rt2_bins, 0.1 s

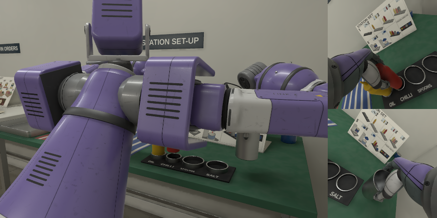R 448 -280 170, 0 0 -100, 100 0 0, 69, tips 16 4 124, 23 88 125, 6 88 125, -10 43 56. L 446 4 172, 0 0 -100, -100 0 0, 46, tips 15 -14 124, 24 -76 126, 6 -75 126, -10 -42 56. Base. Camera -372 -374 402, 87 45 -19, 46 -89 0

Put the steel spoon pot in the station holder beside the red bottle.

0 128 128 128 128 128 128 111 128 128 128 128 128 128 128 128 128 128 128 128 128 128 123 128 128 128 171 128 128 128 128 128 128 128 128 128 128 128 128 128 128 128
